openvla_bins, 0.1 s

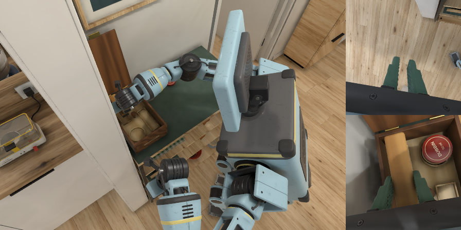R -252 -39 1133, -32 12 94, 79 -51 33, 35. L -62 285 857, -32 59 74, 76 -31 57, 16. Base. Camera 1918, 0 -53 -85

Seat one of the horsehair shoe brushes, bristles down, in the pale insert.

128 129 129 128 128 128 59 128 128 128 128 128 128 36 128 128 128
